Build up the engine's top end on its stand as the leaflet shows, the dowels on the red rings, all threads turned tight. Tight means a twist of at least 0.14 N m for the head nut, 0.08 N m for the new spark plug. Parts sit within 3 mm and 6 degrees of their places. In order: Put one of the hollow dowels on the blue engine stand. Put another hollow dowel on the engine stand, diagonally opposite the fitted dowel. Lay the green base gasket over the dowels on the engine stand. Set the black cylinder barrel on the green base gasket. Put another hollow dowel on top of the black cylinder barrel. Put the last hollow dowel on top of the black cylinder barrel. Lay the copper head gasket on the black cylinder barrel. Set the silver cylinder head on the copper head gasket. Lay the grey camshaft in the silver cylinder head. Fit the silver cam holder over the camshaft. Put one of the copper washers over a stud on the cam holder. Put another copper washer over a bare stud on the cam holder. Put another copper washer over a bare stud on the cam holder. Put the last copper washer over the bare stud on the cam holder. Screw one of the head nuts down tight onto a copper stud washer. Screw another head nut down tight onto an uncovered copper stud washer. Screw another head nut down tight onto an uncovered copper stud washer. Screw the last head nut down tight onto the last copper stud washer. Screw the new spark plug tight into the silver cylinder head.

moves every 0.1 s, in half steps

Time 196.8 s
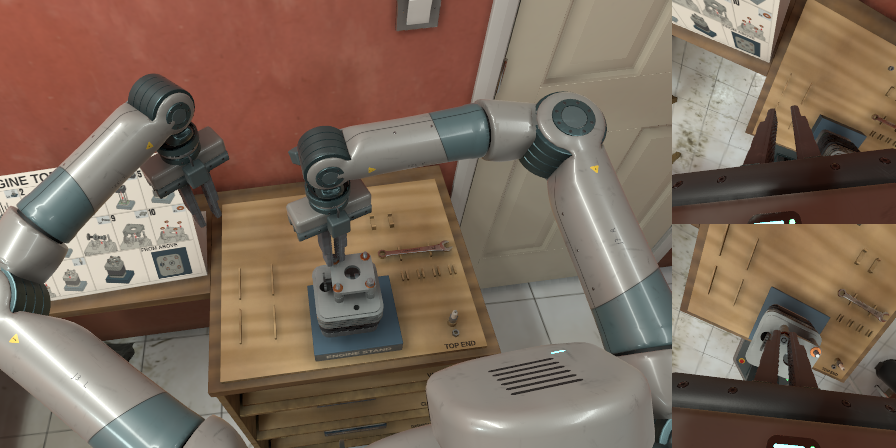C553 R488699376500600500590500543012e572633384 L430686392500600500577500564022e384640324

hold
hold
R501500498500502500500
R501500498500532500500
R501500498500576500500
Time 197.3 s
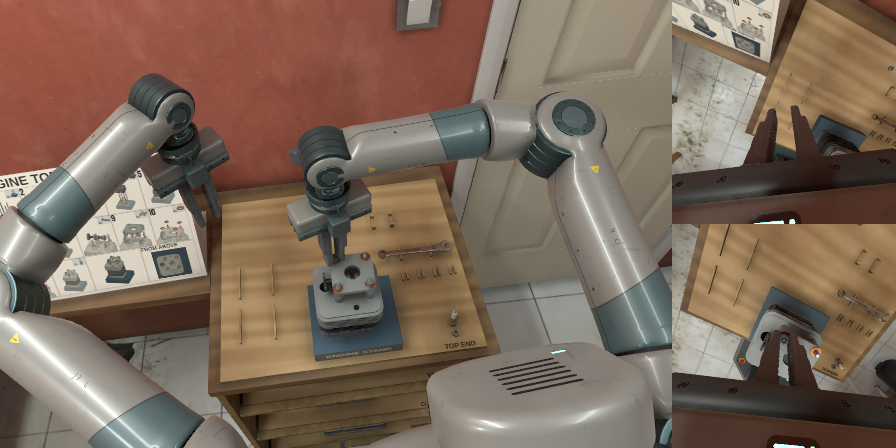C553 R488699376500600500591500541012e572633384 L430686392500600500577500564022e384640324

R501500498500616500500
R501500498500638500500e496468489
R501500498500646500500
R501500498500650500500
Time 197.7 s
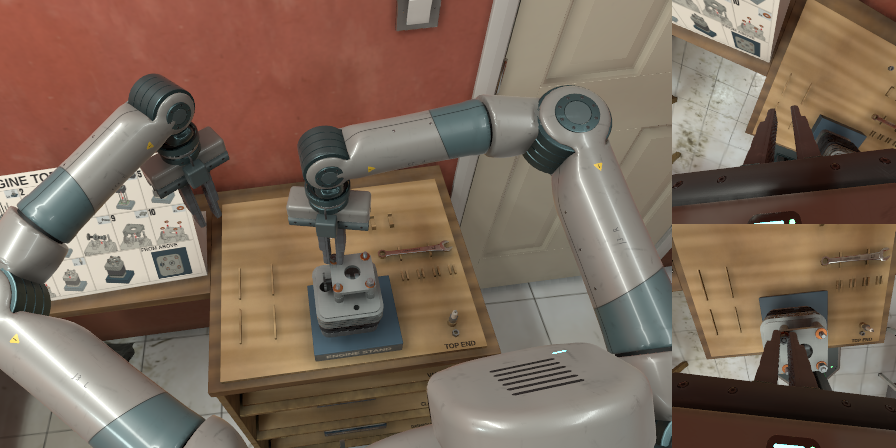C553 R488699376500600500598500478012e572628383 L430686392500600500577500564022e384640324

R501500498500652500500
R501500498500652500500
R501500498500652500500e494458482
R501500498500652500500
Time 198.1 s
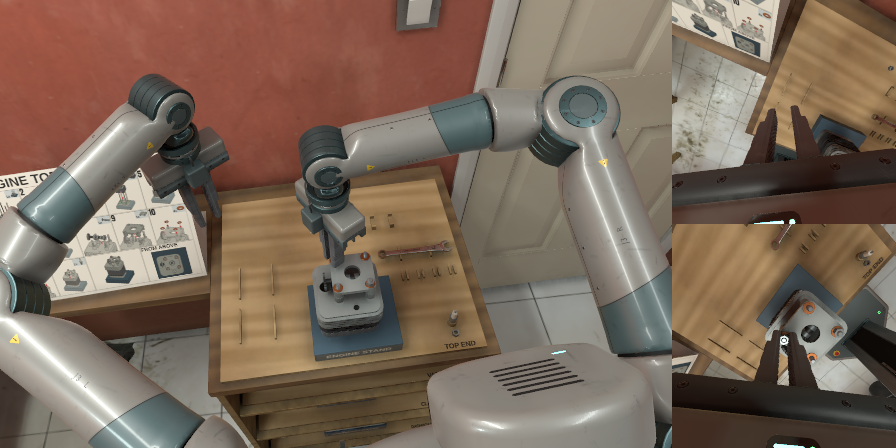C553 R488699376500600500552500414012e572622380 L430686392500600500577500564022e384640324

R501500498500652500500
R501500498500652500500
R501500498500652500500e488452474
R501500498500652500500
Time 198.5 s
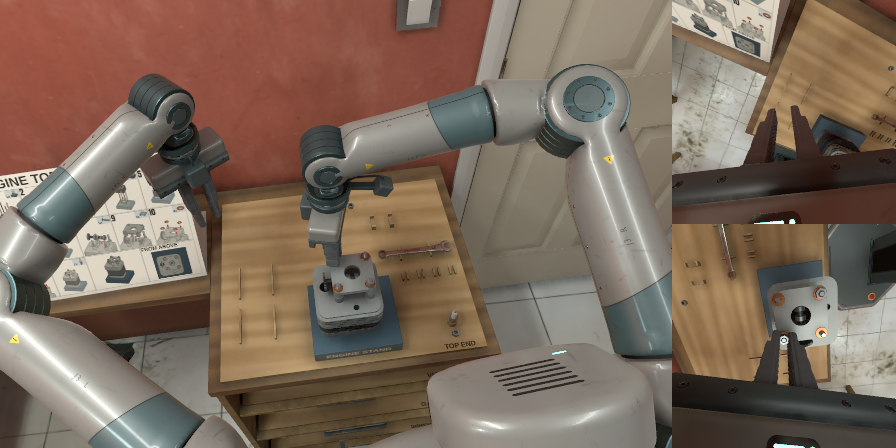C553 R488699376500600500474500403012e571615377 L430686392500600500577500564022e384640324

R501500498500652500500
R501500498501652498500
R501500498501652498500
R501500498501652498500e475446458
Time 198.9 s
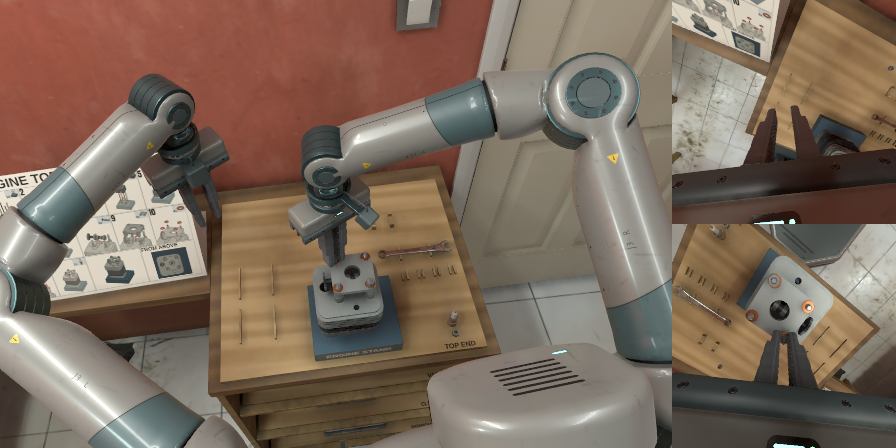C553 R488699376500600499413500452012e569607372 L430686392500600500577500564022e384640324

R501500498501652498500
R501500498501652498500
R501500498500652500500
R501500498500652500500
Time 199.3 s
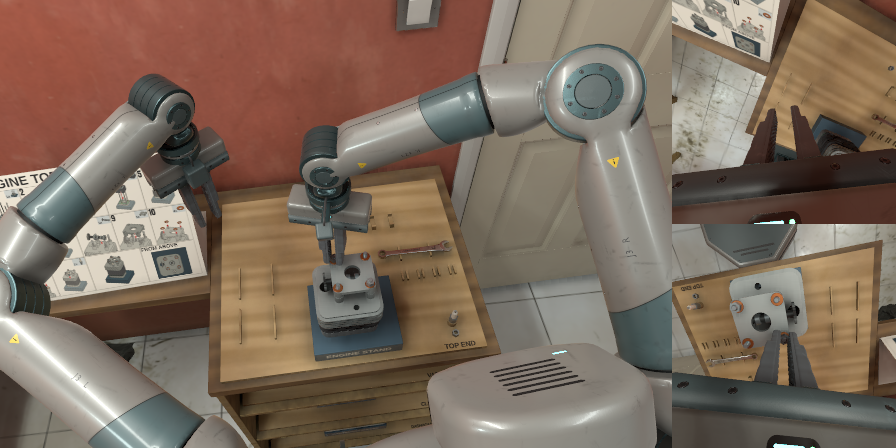C553 R488699376500600500404500530012e565598365 L430686392500600500577500564022e384640324

R501500498500652500500
R501500498501652498500
R501500498501652498500
R501498498501652498500
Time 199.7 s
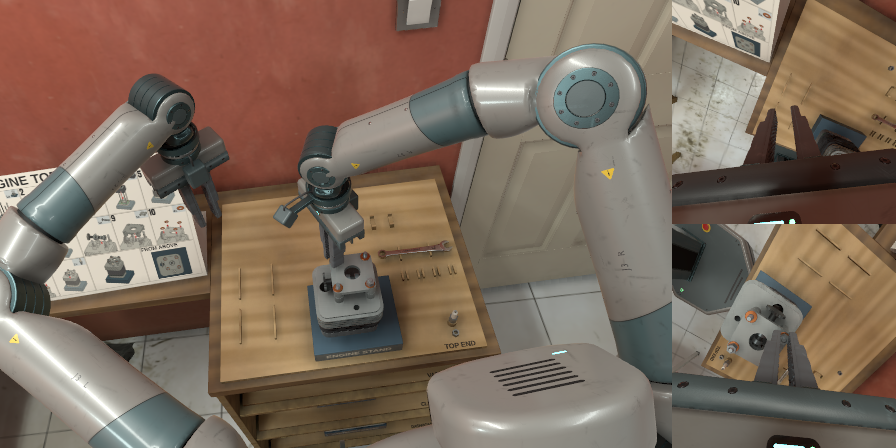C553 R488699376500600500455500589012e560590356 L430686392500600500577500564022e384640324

R501498498500620500500
R501498498500576500500
hold
hold
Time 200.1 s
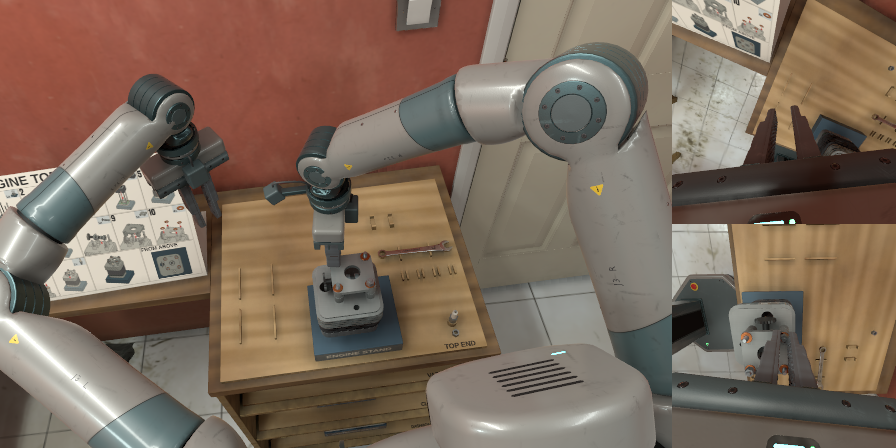C553 R488699376500600500504500600012e555586349 L430686392500600500577500564022e384640324

hold
hold
R501498498500500500510
R501498498500500500508
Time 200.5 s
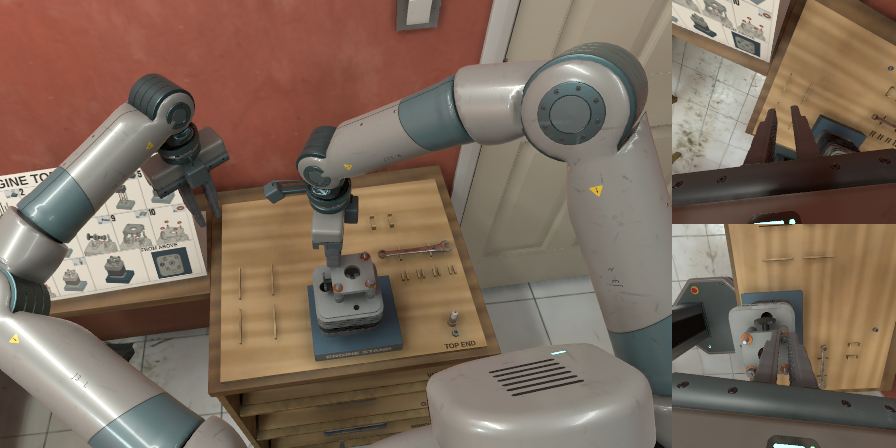C553 R488699376499600500508500600022e555586348 L430686392500600500577500564022e384639324

R503498497501498498500
R503498497501466498500
R503498497500424500500
R503498497500384500500
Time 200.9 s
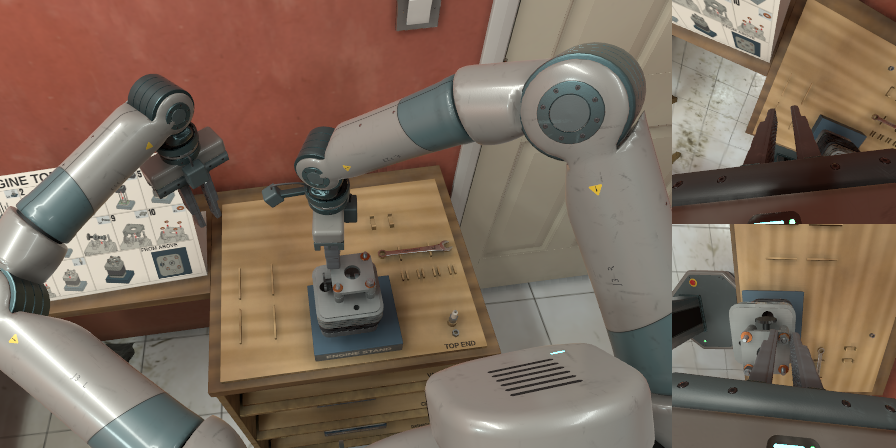C553 R488699376500600500500500600020e556587350 L430686392500600500577500564022e384639324

R503498500500362500500
R503500500500352500500
R503498500500350500500
R503498500500350500500
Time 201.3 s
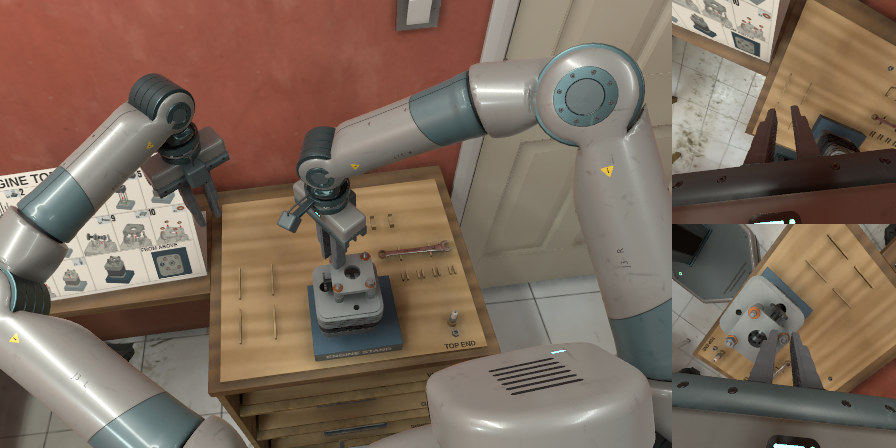C553 R488699376500600500428500569020e562593360 L430686392500600500577500564022e384639324

R503498497500348500500
R504498498500348500500
R503498497500348500500e524560549
R503498500499348502500
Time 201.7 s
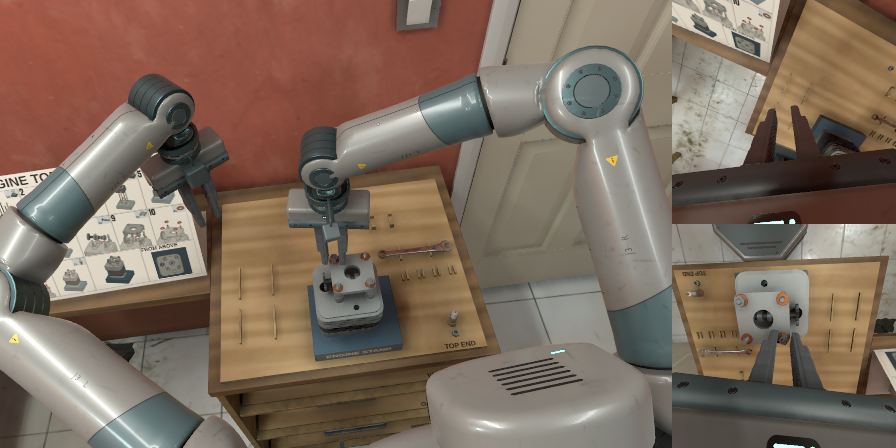C553 R488699376501600500400501496020e567602368 L430686392500600500577500564022e384640324

R501500498499348502500
R503498500500348500500e516558540
R503498500500350500500
R501498498500350500500
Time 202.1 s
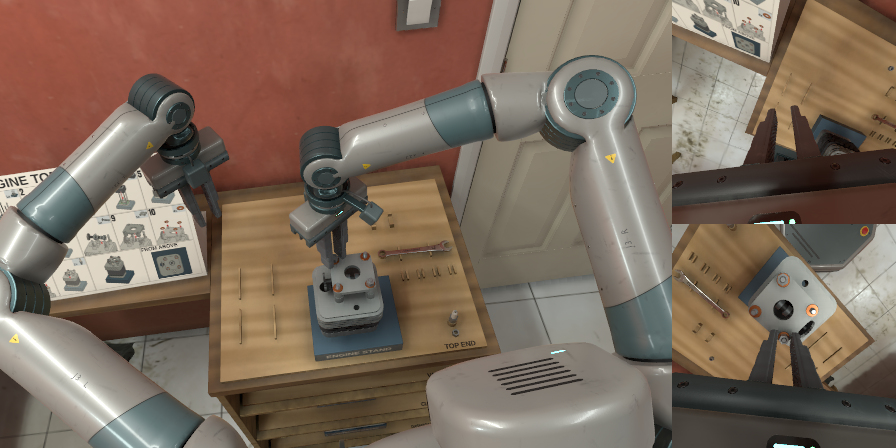C553 R488699376500600500434500425020e570610374 L430686392500600500577500564022e384640324

R503500497500348500500
R503500497500348500500e508554528
R504500498500348500500
R501498498500348500500
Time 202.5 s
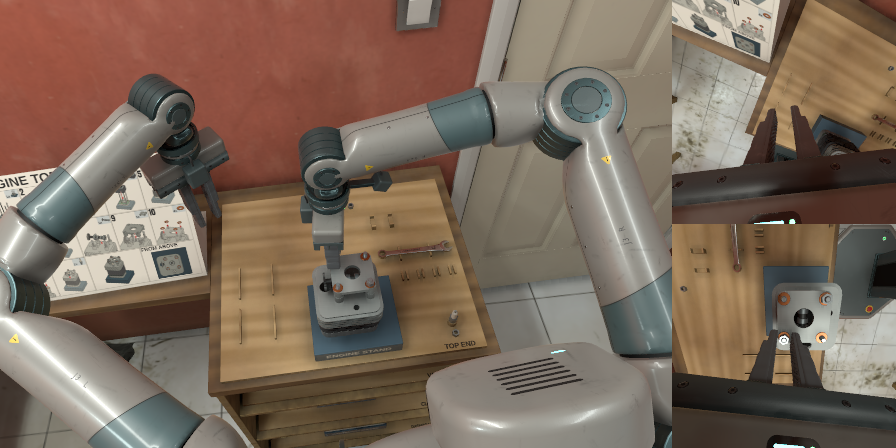C553 R488699376500600500508500400020e572618379 L430686392500600500577500564022e384640324

R501498498500348500500
R501498498500348500500e500546518
R501498498500348500500
R504498498500348500500
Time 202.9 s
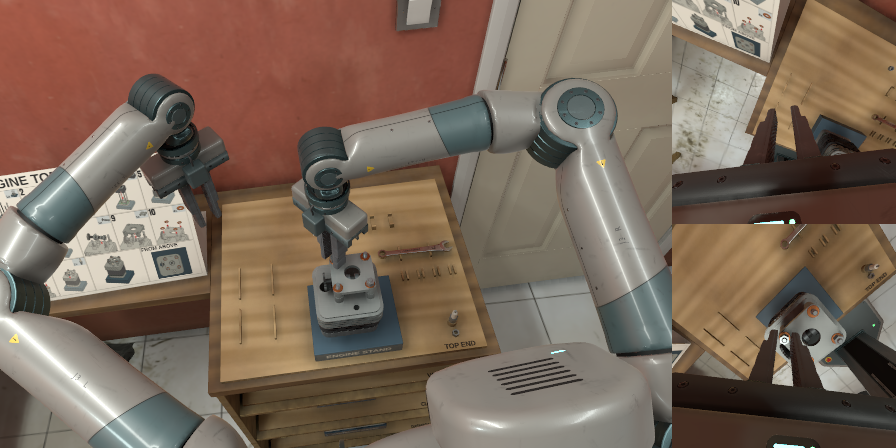C553 R488699376500600500577500436020e572625382 L430686392500600500577500564022e384640324

R503498497500348500500
R504500498500348500500e497540513
R503498497500350500500
R501498498500380500500
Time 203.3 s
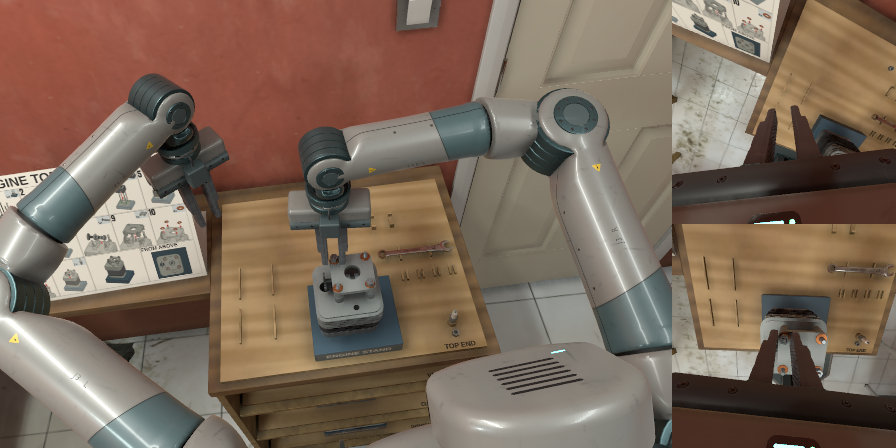C553 R488699376500600500599500511020e573631384 L430686392500600500577500564022e384639324

R503498497500424500500
hold
R503498500500486500480
hold
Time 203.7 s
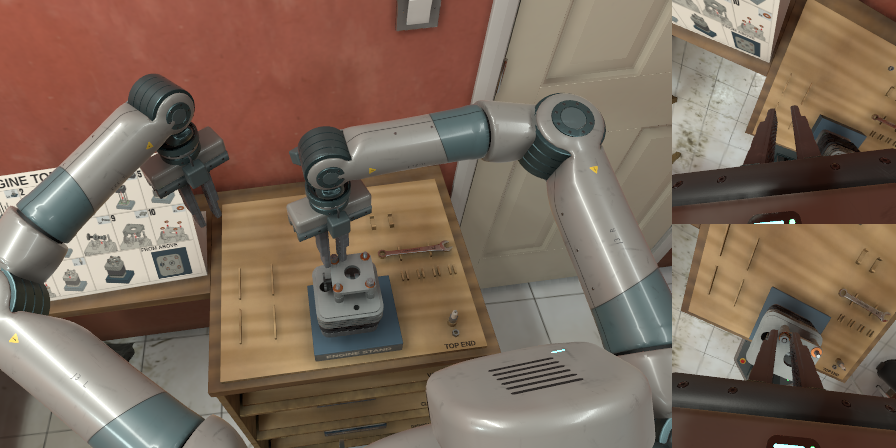C553 R488699376500600500590500543012e573634384 L430686392500600500577500564022e384639324

R501498498
hold
R501498498500502500500
R501498498500532500500
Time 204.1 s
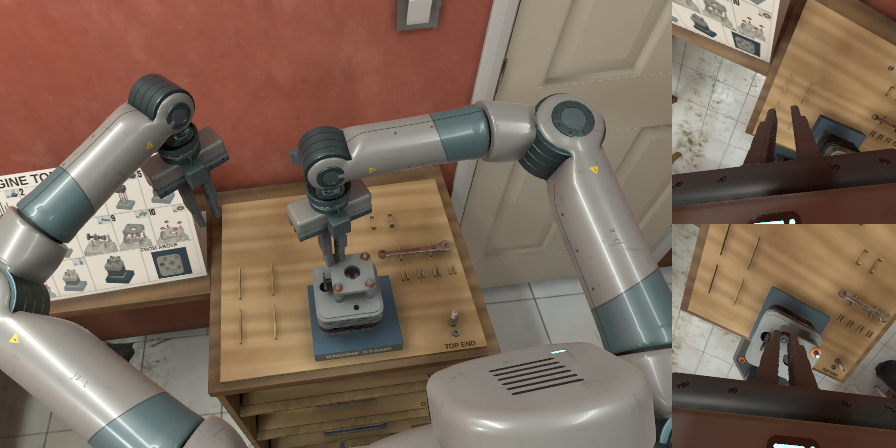C553 R488699376500600500590500543012e572634384 L430686392500600500577500564022e384639324

R501498498500574500500
R501498498500614500500
R501498498500636500500e496468489
R501498498500644500500
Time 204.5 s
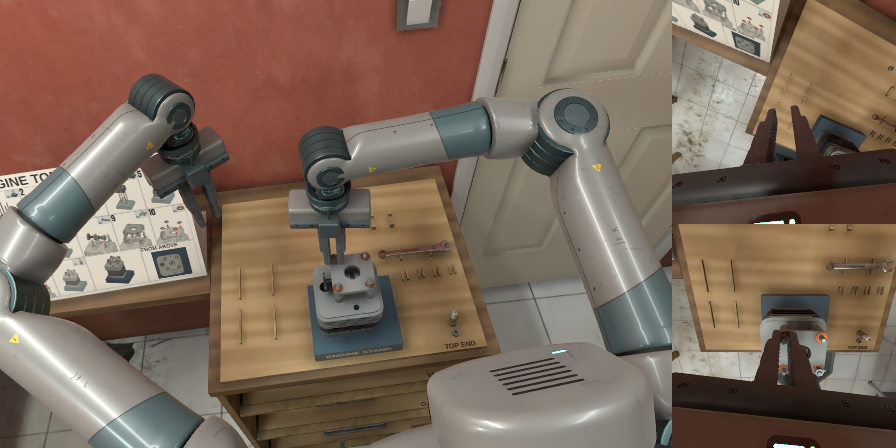C553 R488699376500600500599500488012e573631384 L430686392500600500577500564022e384639324

R501498498500648500500
R501498498500648500500
R501498498500650500500e494460485
R501498498500650500500
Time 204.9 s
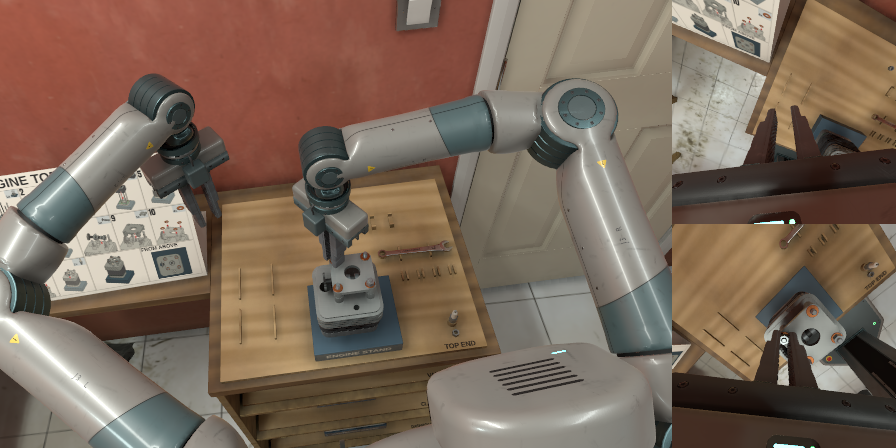C553 R488699376500600500562500422012e572625381 L430686392500600500577500564022e384640324

R501498498500650500500
R501498498500650500500
R501498498500650500500e491454477
R501498498500650500500
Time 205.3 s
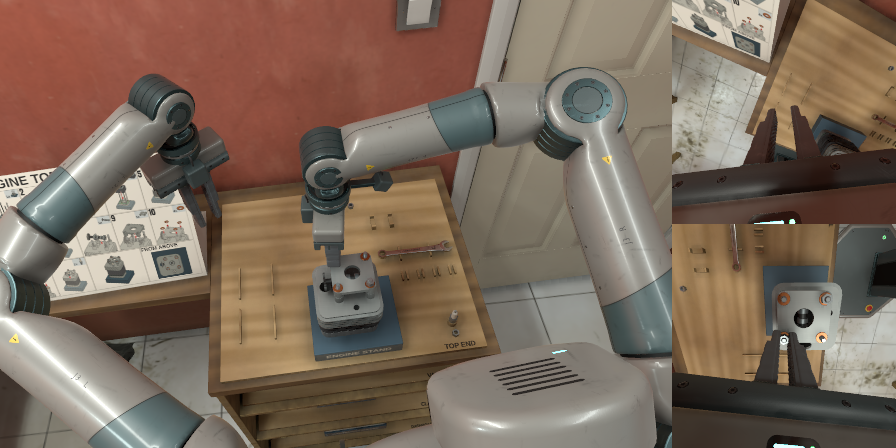C553 R488699376500600500488500401012e572618379 L430686392500600500577500564022e384639324

R501498498500650500500
R501498498500648500500
R501498498500648500500e483450467
R501498498500650500500
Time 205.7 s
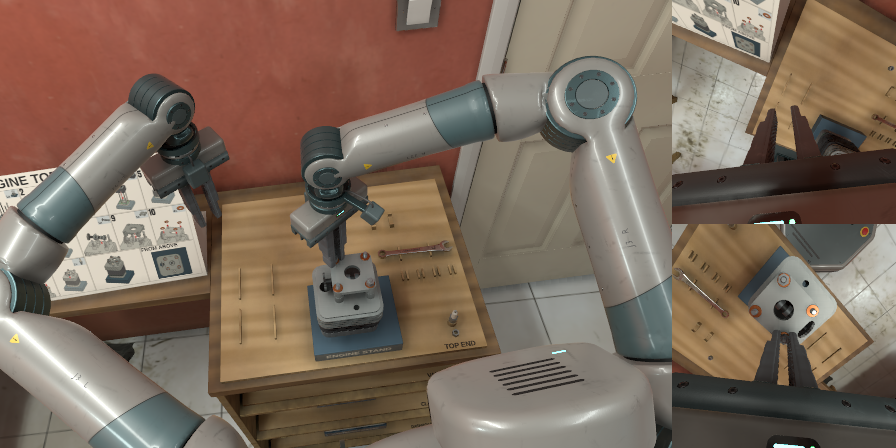C553 R488699376500600500421500439012e570610374 L430686392500600500577500564022e384640324

R501498498500650500500
R501498498500650500500
R501498498500650500500
R501498498500650500500
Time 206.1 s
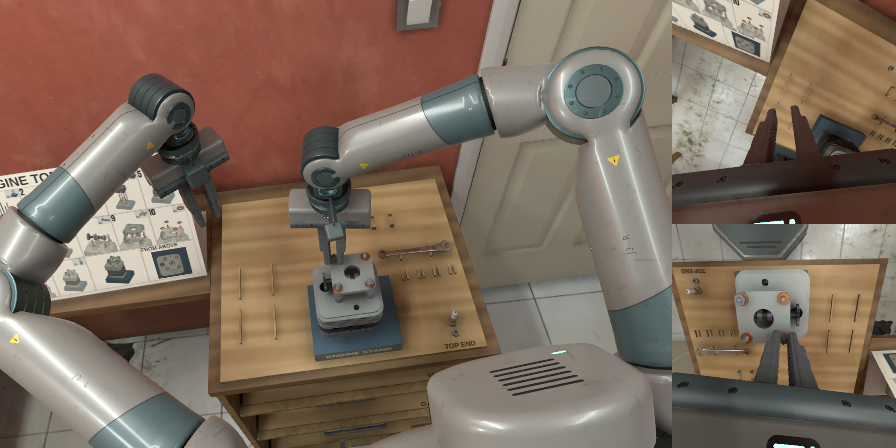C553 R488699376500600500401500514012e567602368 L430686392500600500577500564022e384640324

R501498498500650500500
R501498498500648500500e458448444
R501498498500648500500
R501498498500648500500
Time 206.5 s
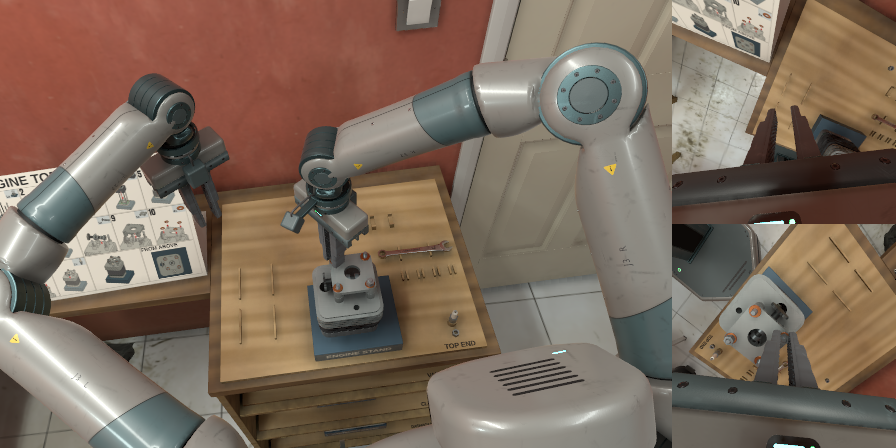C553 R488699376500600500440500580012e563593360 L430686392500600500577500564022e384640324

R501498498500648500500
R501498498501618498500
R501498498501576498500
hold
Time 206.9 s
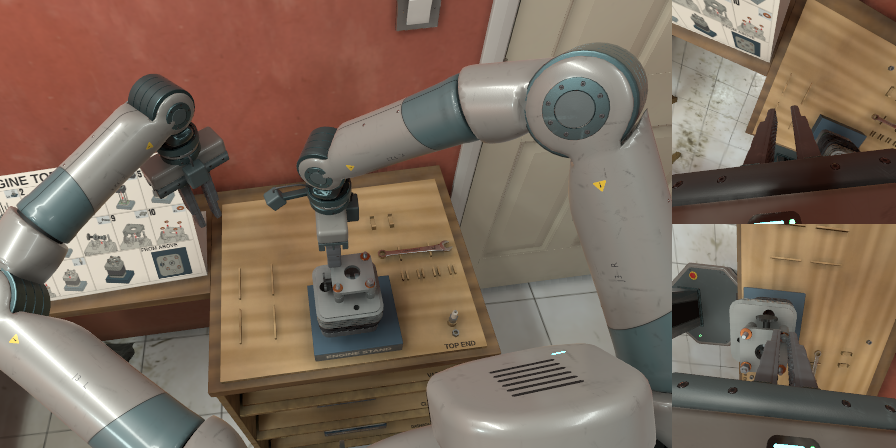C553 R488699376500600500495500600012e556587351 L430686392500600500577500564022e384640324

hold
R501498498500504500500
hold
R501498498500498500510
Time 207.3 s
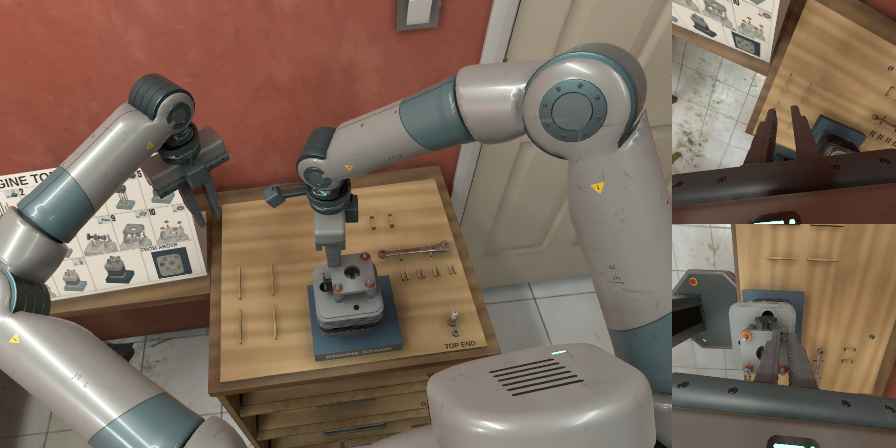C553 R488699376500600500499500600012e556587350 L430686392500600500577500564022e384640324

R501498498500498500508
hold
hold
R504498498500498500500
R504498498500468500500
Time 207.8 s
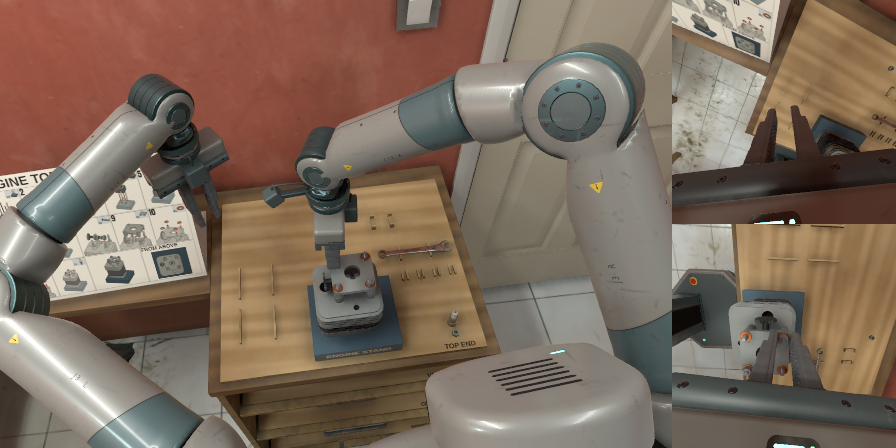C553 R488699376500600500498500600020e556587350 L430686392500600500577500564022e384640324

R503498497500424500500
R503498497500384500500
R503498497500362500500
R503498500500354500500
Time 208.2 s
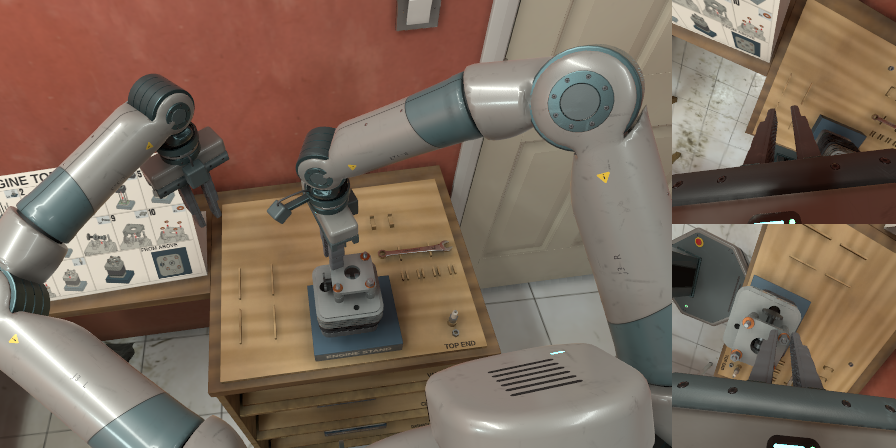C553 R488699376500600500452500588020e560591356 L430686392500600500577500564022e384639324

R501498498500350500500
R501498498502348501500
R501498498499348502500
R503498500499348502500
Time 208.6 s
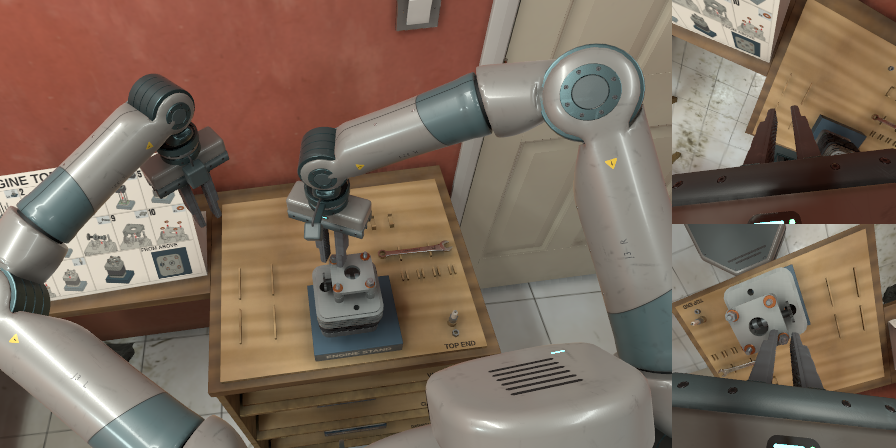C553 R488699376500600500404500527020e566599365 L430686392500600500577500564022e384640324

R503498500500348500500
R503498500502348501500
R501498498502348501500
R503500497500350500500e513558537
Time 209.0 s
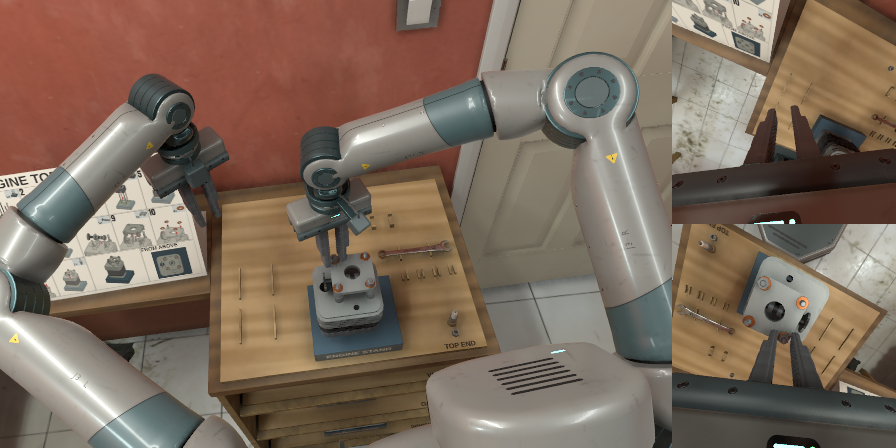C553 R488699376500600500414500449020e570608373 L430686392500600500577500564022e384640324

R503500497500350500500
R501500498500348500500
R501498498500348500500
R501498498500348500500e505552525
